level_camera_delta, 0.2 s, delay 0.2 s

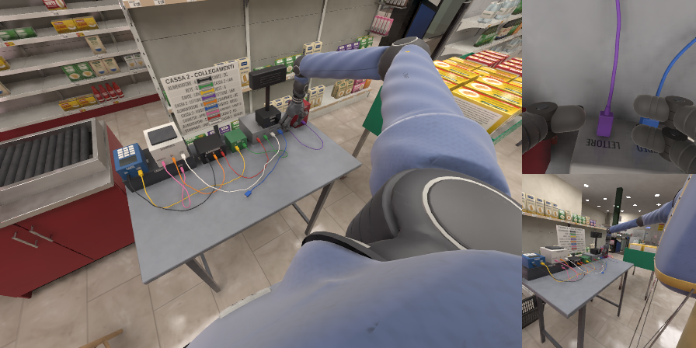R 178 714 960, -7 100 4, -80 -3 -59, 42, tips 0 -33 159, 15 31 160, -15 33 160. Base. Head -36 50. Camera 782, 0 77 64, 100 0 0

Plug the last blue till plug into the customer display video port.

R525476417499476500499t500500500i500501500m500498500 B500500500
